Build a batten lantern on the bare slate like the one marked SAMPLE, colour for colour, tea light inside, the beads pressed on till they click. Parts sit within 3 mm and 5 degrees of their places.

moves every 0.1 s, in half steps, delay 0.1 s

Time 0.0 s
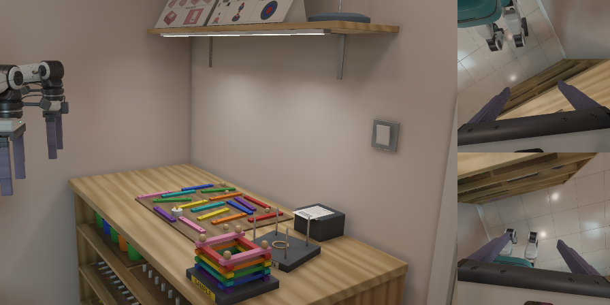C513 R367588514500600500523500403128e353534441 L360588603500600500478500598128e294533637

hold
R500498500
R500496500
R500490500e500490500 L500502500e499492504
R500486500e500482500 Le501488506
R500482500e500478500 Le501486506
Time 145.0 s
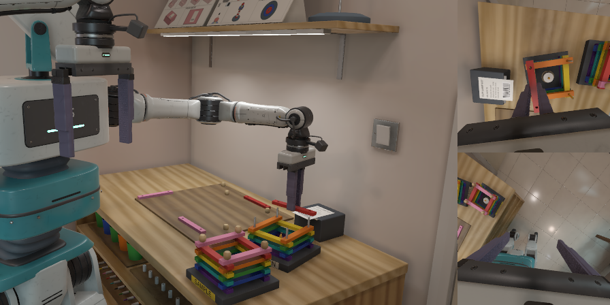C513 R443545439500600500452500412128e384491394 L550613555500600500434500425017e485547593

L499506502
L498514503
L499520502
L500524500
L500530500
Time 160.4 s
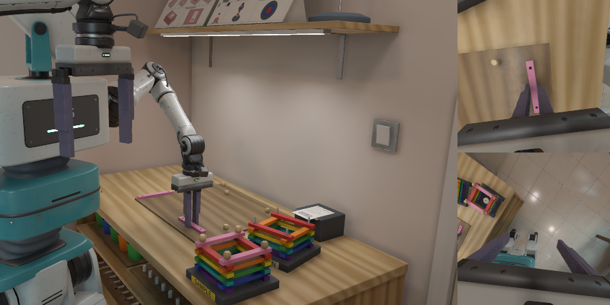C513 R443545439500600500452500412128e384491394 L473641585499600500420500441017e434525627

L507440497500490500500
L511426493500480500500e461488502
L518422490500470500500e468496502
L522424487500464500500e483504501
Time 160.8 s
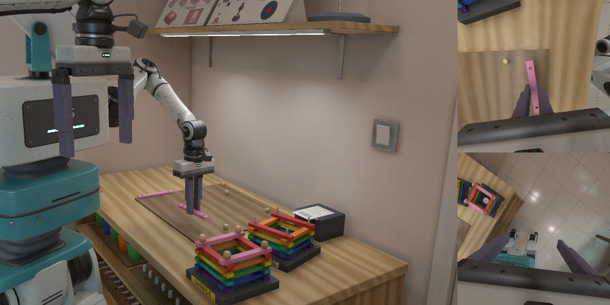C513 R443545439500600500452500412128e384491394 L475627584500600500426500432017e427522628

L533434480500462500500
L544444473500462500500
L554458467500462500500
L562468462500460500500
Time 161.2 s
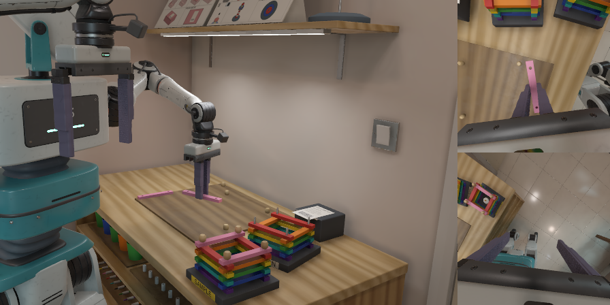C513 R442545439500600500452500412128e384491394 L483613579500600500448500414017e428524628

L564478459500462500500
L567486458500462500500
L567490458500462500500
L567492458500462500500
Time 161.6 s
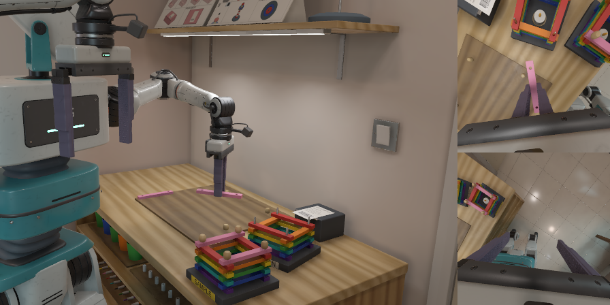C513 R443545439500600500452500412128e384491394 L497609571499600500475500403017e444531626

L567496458501462498500
L567498458501462498500
L567500458501462498500
L567500458501462498500
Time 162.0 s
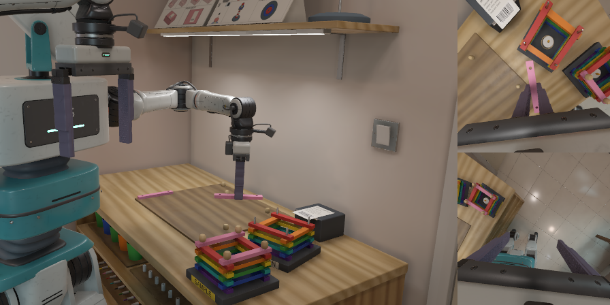C513 R443545439500600500452500412128e384491394 L513608560499600500508500400017e464543616

L567500458501462498500
L568502457498462499500
L568504457498462499500e551520446
L567504458501462498500
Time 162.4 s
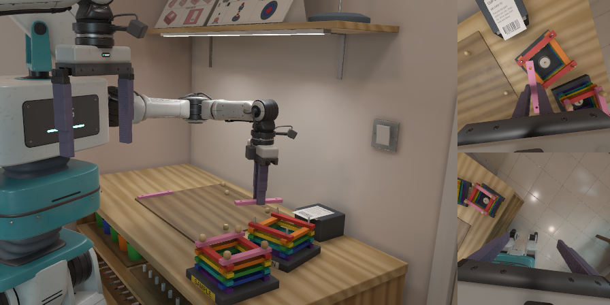C513 R443545439500600500452500412128e384491394 L526608552499600499533500406017e473549608

L565504457501462498500
L565508457501464498500
L567510458501464498500
L563514461501464498500
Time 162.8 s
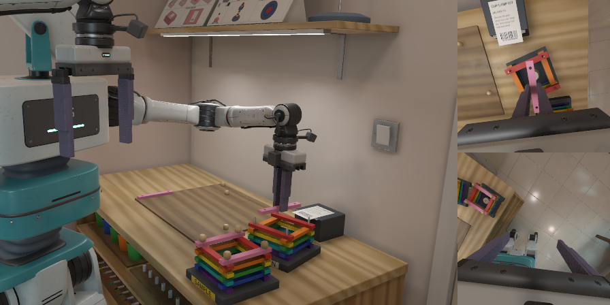C513 R443545439500600500452500412128e384491394 L540610543498600500558501419017e484552594

L550514467499470497500
L538512476500478496500
L522506487499488497500
L510504494
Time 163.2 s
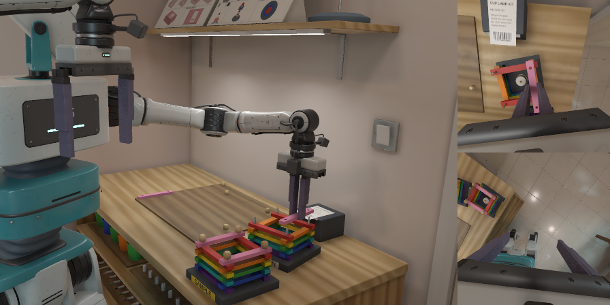C513 R443545439500600500452500412128e384491394 L550612536499600500573500432017e490554581

L504502498501498498500
hold
L500500500500500500500
hold
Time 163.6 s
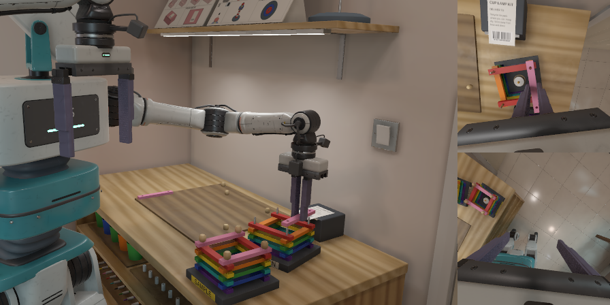C513 R443545439500600500452500412128e384491394 L551613536500600500574500433017e490554580

hold
L499508502
L499516502
L499524502
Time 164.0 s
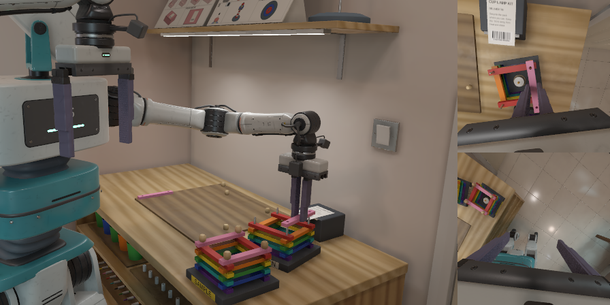C513 R443545439500600500452500412128e384491394 L551614536500600500574500433017e490554580

L500528500
L500526500
L500520500
L500510500
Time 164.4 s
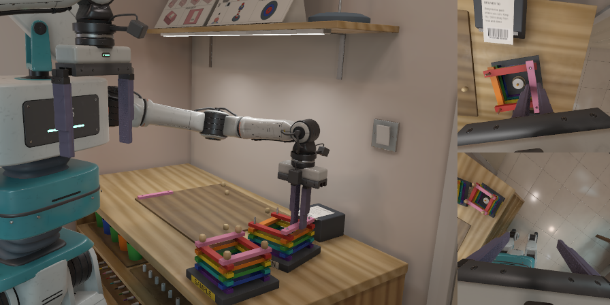C513 R443545439500600500452500412128e384491394 L551619536500600500574500433017e490556580

hold
hold
L500500500500500500510
hold
hold
